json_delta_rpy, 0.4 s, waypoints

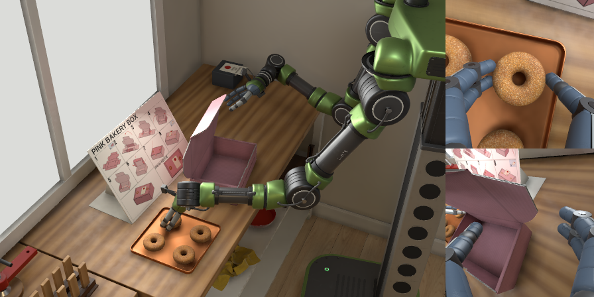R 610 -213 201, 70 49 -52, 36 -87 -33, 99, tips 0 -59 146, 12 58 147, -12 58 147. L 693 274 34, 45 -4 -89, -8 -100 0, 64, tips 0 41 145, 12 -39 147, -12 -41 147. Base. Camera 163 1589 1414, 20 -77 -61, -97 -26 0

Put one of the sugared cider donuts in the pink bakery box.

{"right": {"position": {"x": -0.8, "y": -0.2, "z": 0.4}, "thumb": {"thumb_x": 0.0, "thumb_y": -0.3, "thumb_z": -0.1}, "index": {"index_x": 0.0, "index_y": 0.4, "index_z": -0.1}, "middle": {"middle_x": 0.0, "middle_y": 0.4, "middle_z": -0.1}}, "left": {"position": {"x": -56.8, "y": -50.9, "z": 70.1}, "rotation": {"roll": 0.1, "pitch": -0.5, "yaw": 1.3}, "grip": 0.38, "thumb": {"thumb_x": 0.0, "thumb_y": -2.5, "thumb_z": 0.0}, "index": {"index_x": 0.0, "index_y": 1.8, "index_z": -0.1}, "middle": {"middle_x": 0.0, "middle_y": 3.1, "middle_z": -0.1}}, "base": {"forward": 0.1, "left": 0.1, "turn_left": 0.0}}
